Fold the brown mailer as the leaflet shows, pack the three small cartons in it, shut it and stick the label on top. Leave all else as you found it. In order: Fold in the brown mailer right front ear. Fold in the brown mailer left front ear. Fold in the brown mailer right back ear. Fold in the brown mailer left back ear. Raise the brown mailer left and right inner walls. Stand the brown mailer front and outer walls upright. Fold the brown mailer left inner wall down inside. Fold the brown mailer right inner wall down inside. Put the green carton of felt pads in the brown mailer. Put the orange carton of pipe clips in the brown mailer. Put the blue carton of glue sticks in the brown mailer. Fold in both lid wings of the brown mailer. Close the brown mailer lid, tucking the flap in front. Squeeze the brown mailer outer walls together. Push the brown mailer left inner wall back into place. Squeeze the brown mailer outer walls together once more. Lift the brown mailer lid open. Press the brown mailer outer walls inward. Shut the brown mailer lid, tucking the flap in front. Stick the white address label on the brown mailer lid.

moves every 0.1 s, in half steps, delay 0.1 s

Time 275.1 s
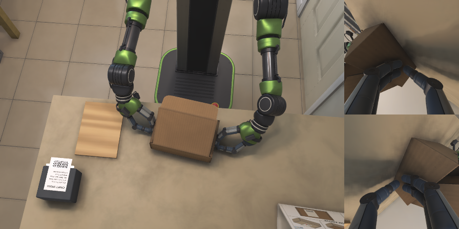C568 R475790351564555446575438525003t500487645i512508646m488508645e471727468 L540789335411541478543556429002t500512645i512493646m488492646e582726440

R506494499i500507502 L493494503m500494502
R506488499504500498500i500507502m500507502 L493484503503500497500i500492503m500493502
R507488497507498492500i500507502m500508502 L494472505507498492500i500490503m500492502
R506486493514498487500i500508503m500508503 L494460505513496485500m500491503
R507488490520496480500m500508503 L494452507520494480500i500488503m500490503
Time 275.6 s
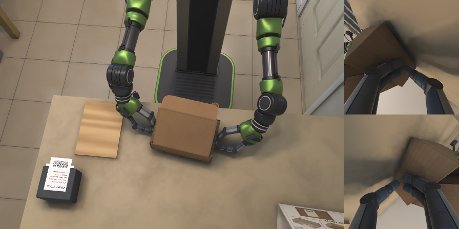C568 R475789351565555448573436523004t500487645i512509646m488509646e471727467 L540787335413544479545557431002t500512645i512493646m488492645e582726441

R508486490524494476500i500508503m500509503 L494444505524494476500
R510486489528494474500i500508502 L495440502528492474500i500487503m500489503
R512486488530492473500i500508502 L493436499529492472500i500486504m500489504
R515484489531492473500m500509502 L493436499531492471500i500486504m500488504
R516484491531492473500i500508502 L490436498531492471500i500486504
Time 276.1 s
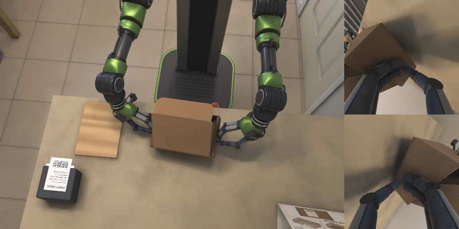C568 R476786349577550460559420513006t500487645i512510646m488510647e468726457 L540775335423562484558559444004t500512645i512492645m488491645e580726441

R516486493531492473500 L490438498533492472500i500486504m500488504
R517488494531492473500i500508502 L488442499533492472500i500485504m500488504
R517488494531492473500 L488446497533494472500m500488504
R518490496534492474500 L485450496533494472500m500488504
R520490495534492474500 L484452494534494474500i500485505m500488504
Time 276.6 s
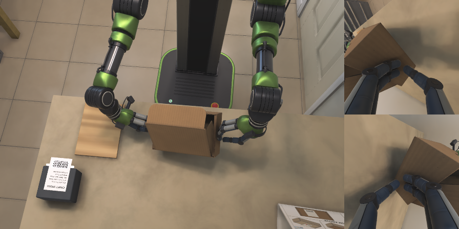C568 R478784348588540475541409497007t500487645i512511647m488511647e463722443 L540764334438579496573556460005t500512645i512490646m488490646e577723429

R521492497531492477500 L484456494532492474500m500488504
R520492500528494479500 L484462494529494478500
R518492501521494484500 L486474498523496483500m500488503
Lm500488503
Rm500509502 L492494506
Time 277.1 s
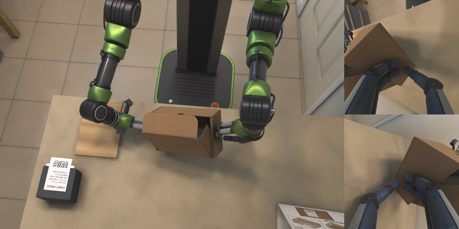C568 R480783348595528486525405479006t500487645i512511646m488511647e457715427 L539756332452587511583549475006t500512645i512489647m488489647e571716413

R512494501503500501500 L493500508504500498500i500485504
Ri500508503
hold
hold
R508496494493498508500 L495512509492500506500
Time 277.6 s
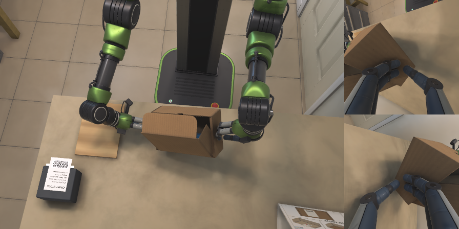C568 R480783349595528486525406478007t500487645i512511647m488511647e457714427 L539755332453587512584549476006t500512645i512489647m488488647e571715412

R504496489484498514500 L499522512484500514500
R501496488474500521500 L504534518476500520500
R501496488468500526500 L505542522470500525500
R501498488465500529500 L505550522466500526500
R500500487463500530500i500508502m500508502 L505554520464500527500i500486504m500490503
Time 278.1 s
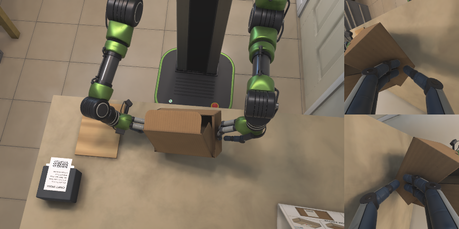C568 R479784347592536482535407491007t500487645i512511647m488511647e459717432 L541760333443582500578554468007t500512645i512488647m488488647e574720421

R500502487463500530500m500508503 L501558517465502529500
R501504488463500530500 L499562516463500530500
R504506489463500530500 L498564514463500530500
R506508493465500529500m500508502 L498566514462500528500
R506508495465500529500 L497566512464500527500
